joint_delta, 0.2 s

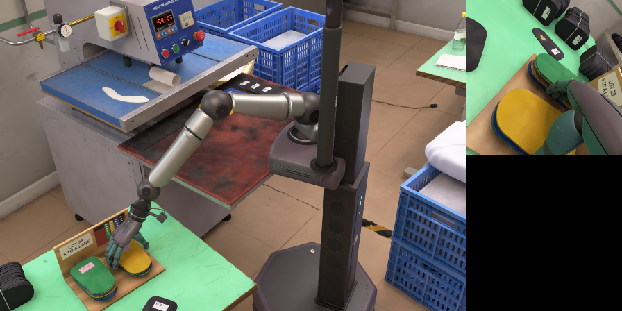R joints -51 72 5 59 36 14 -53, 438 605 50, 1 4 -100, 31 95 4, 96, tips 15 -18 120, 21 111 121, 4 111 123, -13 112 119, -28 110 99. Torso joints 722. Base. Camera -477 1481 1296, 41 -71 -58, -88 -47 -5

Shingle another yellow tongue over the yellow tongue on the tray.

R500500500500500500500495t500513504i500488504m500488502r500488503l500487508 B500500500
